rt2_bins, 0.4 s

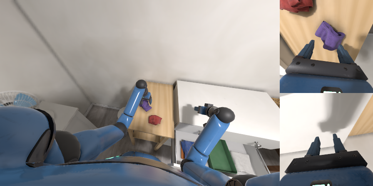R 507 -342 456, 59 -1 -81, 1 100 0, 44. L 554 51 373, 10 -18 -98, 25 96 -15, 77. Base. Head 11 52. Camera 104 15 1054, 61 12 -78, 20 -98 0

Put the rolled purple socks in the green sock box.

0 128 128 128 128 128 128 137 124 112 121 153 121 131 15 128 128 128 128 128
